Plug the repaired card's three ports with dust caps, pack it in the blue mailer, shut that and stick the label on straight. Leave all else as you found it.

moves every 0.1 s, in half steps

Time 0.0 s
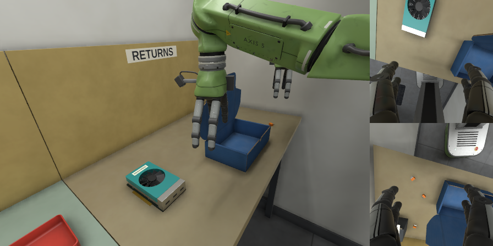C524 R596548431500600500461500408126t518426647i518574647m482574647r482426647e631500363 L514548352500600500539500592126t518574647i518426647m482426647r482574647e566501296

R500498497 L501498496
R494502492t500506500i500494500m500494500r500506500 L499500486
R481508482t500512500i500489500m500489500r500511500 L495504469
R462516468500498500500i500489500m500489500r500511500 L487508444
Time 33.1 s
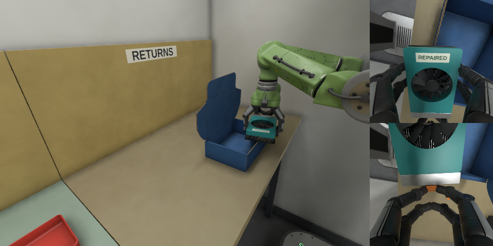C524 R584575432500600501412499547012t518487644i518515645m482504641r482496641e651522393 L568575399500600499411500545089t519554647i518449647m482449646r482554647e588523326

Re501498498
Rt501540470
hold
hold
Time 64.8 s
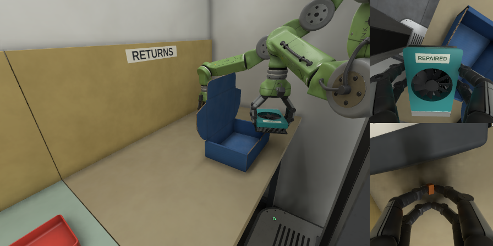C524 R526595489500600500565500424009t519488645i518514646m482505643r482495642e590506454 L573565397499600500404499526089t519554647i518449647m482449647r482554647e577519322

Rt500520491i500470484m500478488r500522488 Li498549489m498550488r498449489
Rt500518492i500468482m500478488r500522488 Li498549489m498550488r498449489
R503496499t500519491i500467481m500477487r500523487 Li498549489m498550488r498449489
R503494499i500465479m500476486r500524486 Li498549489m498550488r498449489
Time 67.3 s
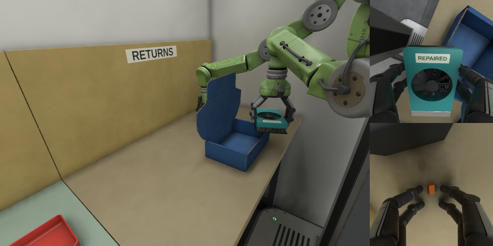C524 R525595482500600500565500424031t519477647i518524647m482522646r482477647e591508451 L573565397499600500404499526089t519554647i518449647m482449647r482554647e577519322

R503474499 Li497549489m497550488r497449489
R503466499i500499500 Li497549489m497550488r497449489
R501468498 Li497549489m497550488r497449489
R501478498 Li497549489m497550488r497449489
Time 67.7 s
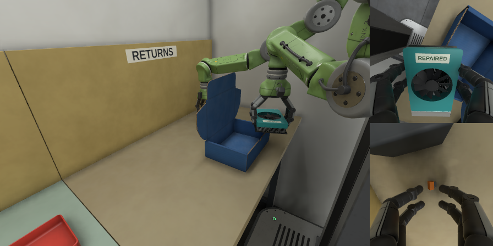C524 R525589482500600500565500424030t519477647i518523647m482523646r482477647e593508450 L573565397499600500404499526089t519554647i518449647m482449647r482554647e577519322

Li497549489m497550488r497449489
Li497549489m497550488r497449489
R503498499 Li497549489m497550488r497449489
Li497549489m497550488r497449489
Li497549489m497550488r497449489
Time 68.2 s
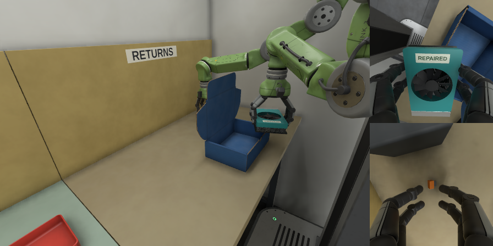C524 R525588482500600500565500424030t519477647i518523647m482523646r482477647e593508450 L573565397499600500404499526089t519554647i518449647m482449647r482554647e577519322

R503498499500510500500 Li497549489m497550488r497449489
R502494501500524500500 Li497549489m497550488r497449489
R501490503500546500500 Li497549489m497549488r497449489
R500488507500568500500 Li497549489m497549488r497449489
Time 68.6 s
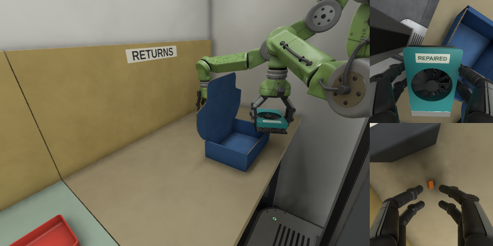C524 R525587482500600500550500414030t519477647i518523647m482523646r482477647e593508450 L573565397499600500404499526089t519554647i518449647m482449647r482554647e577519322

R502490513500584500500 Li497549489m497549488r497449489
R502490515500592500500 Li497549489m497549488r497449489
R501492517500596500500 Li497549489m497549488r497449489
R500490519502598501500 Li497549489m497549488r497449489
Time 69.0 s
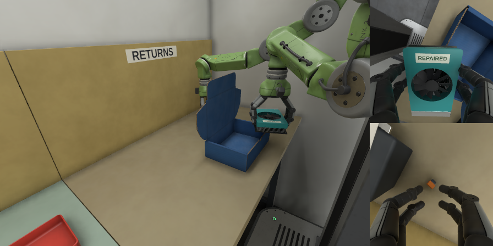C524 R524586485500600500488500401030t519477647i518523647m482523646r482477647e592507451 L573565397499600500404499526089t519554647i518449647m482449647r482554647e577519322

R501492517500594500500 Li497549489m497549488r497449489
R501492514499586502500 Li497549489m497549488r497449490
R502494513500570500500 Li497549489m497549488r497449490
R501494510500550500500 Li497549489m497549488r497449489
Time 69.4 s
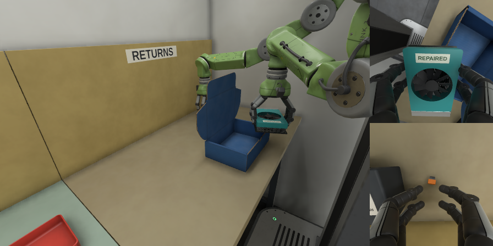C524 R524584489500600500433500426030t519477647i518523647m482523646r482477647e591507453 L573565397499600500404499526089t519554647i518449647m482449647r482554647e577519322

R502496504500528500500 Li497549489m497550488r497449489
R503498499500512500500 Li497550489m497550488r497449489
Li497549489m497550488r497449489
Li497549489m497549488r497449489
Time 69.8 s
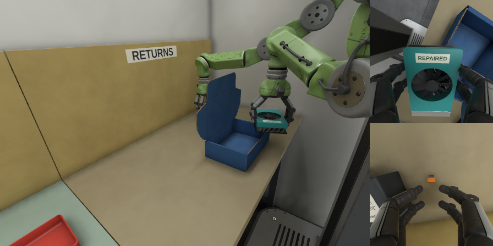C524 R524584489500600500424500435030t519477647i518523647m482523646r482477647e591507454 L573565397499600500404499526089t519554647i518449647m482449647r482554647e577519322

Rt500501500i500499500m500499500r500501500 Li497549489m497549488r497449489
R503500499t500505500i500495500m500495500r500505500 Li497549489m497549488r497449489
R503502499 Li497549489m497549488r497449489
R503506499t500505500i500495500r500505500 Li497549489m497549488r497449489
R502510497t500505500i500495500m500495500r500505500 Li497549489m497549488r497449489
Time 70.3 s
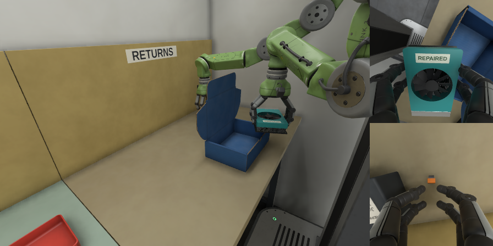C524 R524585489500600500424500435020t519482647i518518647m482518646r482482647e591507454 L573565397499600500404499526089t519554647i518449647m482449647r482554647e577519322

R502512497t500505500i500495500m500495500r500505500 Li497549489m497549488r497449489
R504510498t500505500i500495500r500505500 Li497549489m497549488r497449489
R504510498t500505500i500495500m500495500r500505500 Li497549489m497549488r497449490
R504512498t500505500i500495500m500495500r500505500 Li497549489m497549488r497449490
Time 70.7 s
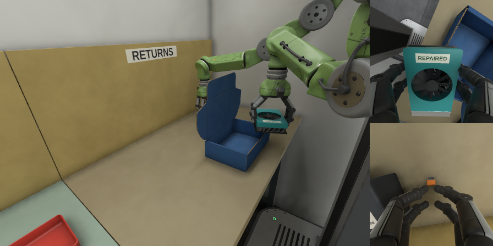C524 R524588489500600500424500435008t519488647i518513647m482513647r482488647e591507454 L573565397499600500404499526089t519554647i518449647m482449647r482554647e577519322

R504512498t500505500i500495500m500495500r500506500 Li497549489m497549488r497449489
R504512498t500505500i500494500m500495500r500506500 Li497550489m497549488r497449489
R503512499t500505500i500494500m500495500r500506500 Li497550489m497549488r497449489
R499512502m500495500 Li497549489m497549488r497449489
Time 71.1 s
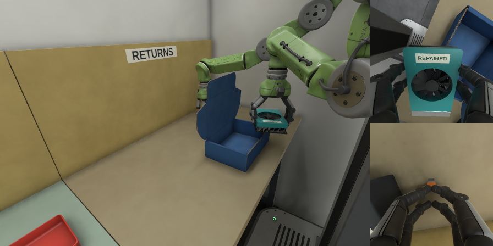C524 R525591489500600500424500435000t519494647i518507647m482508647r482494647e590507454 L573565397499600500404499526089t519554647i518449647m482449647r482554647e577519322

R499512502t500508496i500488494m500489495r500512494 Li497549489m497549488r497449489
R500508500t500510495i500485492m500486493r500515492 Li497549489m497549488r497449489
R500502500t500505498i500493497m500494497r500507497 Li497549489m497549488r497449489
R502498501 Li497549489m497549488r497449489
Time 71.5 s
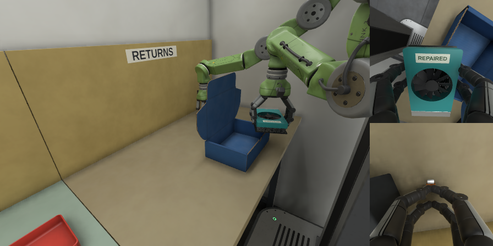C524 R524592489500600500424500435000t519495647i518506647m482507646r482495647e589506455 L573565397499600500404499526089t519554647i518449647m482449647r482554647e577519322

R503490499t500501499i500498499m500498499r500502499 Li497549489m497549488r497449489
R503480499t500492500i500507500m500507500r500492500 Li497549489m497549488r497449489
R503476499t500484500i500515500m500515500r500484500 Li497549489m497549488r497449490
R502480501t500483500i500516500m500516500r500483500 Li497549489m497549488r497449490
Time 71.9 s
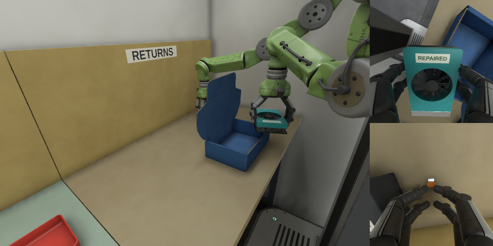C524 R524589489500600500424500435014t519484647i518514647m482515646r482486647e590507454 L573565397499600500404499526089t519554647i518449647m482449647r482554647e577519322

R500486500 Li497549489m497549488r497449489
R499488502t500495500 Li497550489m497549488r497449489
R500488500t500499500m500502500r500498500 Li497550489m497549488r497449489
R502488501 Li497550489m497549488r497449489
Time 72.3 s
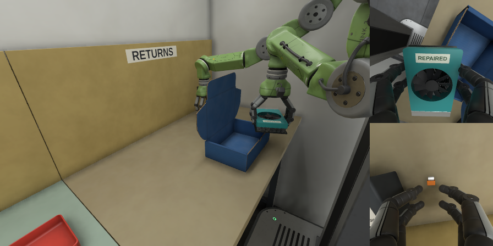C524 R524587489500600500424500435031t519476647i518523647m482523647r482477647e590507454 L573565397499600500404499526089t519554647i518449647m482449647r482554647e577519322

R502486501t500501500 Li497549489m497549488r496449489
R502488501 Li496549489m497549488r496449489
R501490498 Li496549489m497549488r496449489
R501492498 Li496549489m497549488r496449489
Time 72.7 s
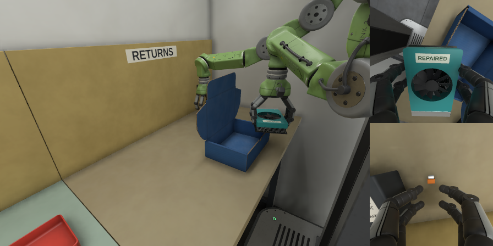C524 R524585490500600500424500435030t519477647i518523647m482523647r482477647e590507454 L573565397499600500404499526089t519554647i518449647m482449647r482554647e577519322

Li496549489m497549488r496449489
Li496549489m496549488r496449489
R503498499 Li496549489m496549488r496449489
Li496549489m496549488r496449490
Li496549489m496549488r496449490
R503506499 L503506499i496549489m496549488r496449489
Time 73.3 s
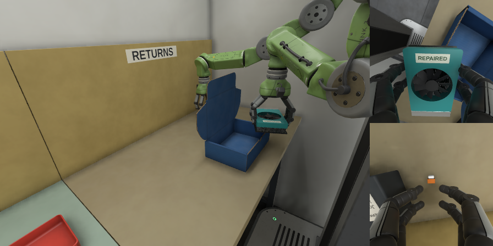C524 R524584490500600500424500435030t519477647i518523647m482523647r482477647e590506454 L573565397499600500403499526089t519554647i518449647m482449647r482554647e577519322

R503518499 L504520500i496550489m496549488r496449489
R503534499 L504532500503500499500i496550489m496549488r496449489
R501544498501500503500t500501500i500498500m500499500r500502500 L504536500i496550489m496549488r496449489
R501540498t500507500i500493500m500493500r500507500 L503530499i496550489m496549488r496449489
